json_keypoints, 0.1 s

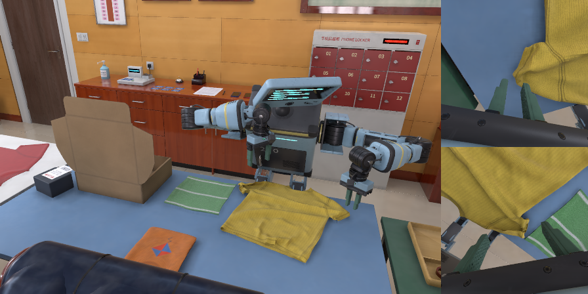R 393 -52 943, 0 0 -100, 82 -58 1, 89. L 413 338 822, 1 0 -100, -57 -82 -1, 24. Base. Camera 1572 163 1536, -87 -28 -41, -32 95 1
{"right": {"points": [392.9, -51.0, 1062.7, 348.8, -19.9, 942.4, 438.0, -83.2, 943.0]}, "left": {"points": [411.8, 338.2, 941.6, 400.9, 320.2, 821.5, 425.9, 356.0, 821.8]}, "base": [0.0, 0.0, 0.000]}

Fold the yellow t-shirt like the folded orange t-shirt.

{"right": {"points": [408.9, -57.1, 1061.7, 369.3, -24.7, 941.5, 450.3, -88.8, 941.9]}, "left": {"points": [423.1, 334.6, 955.6, 414.4, 315.4, 835.4, 438.8, 351.7, 835.8]}, "base": [0.1, 0.1, 0.000]}
